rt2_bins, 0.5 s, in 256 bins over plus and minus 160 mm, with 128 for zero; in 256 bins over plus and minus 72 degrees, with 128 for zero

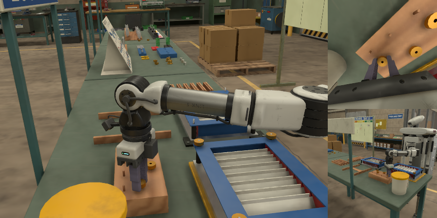R 886 91 66, 0 0 -100, -47 -88 0, 27. Base. Camera 897 719 488, -11 -93 -36, -99 13 -3

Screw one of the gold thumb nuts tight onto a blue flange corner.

0 111 115 165 128 128 134 255 128 128 128
